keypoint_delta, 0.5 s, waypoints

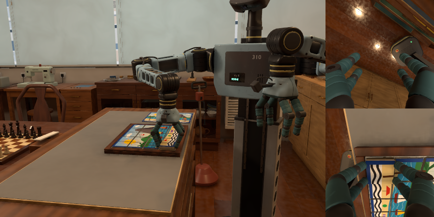R 14 351 970, 0 100 0, -98 0 18, 50, tips 19 -32 130, 19 34 131, -19 34 131, -19 -32 131. L 303 217 711, 0 100 0, -36 0 93, 75, tips 19 46 130, 19 -46 131, -19 -46 131, -19 46 131. Base. Camera 397, 0 22 97, 100 2 0

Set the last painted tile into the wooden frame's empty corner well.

R500500500507500499492500501t500495501i500502500m500502500r500497500 L500500500498500504501500496t500500500i500500500m500500500r500500500 B500500500
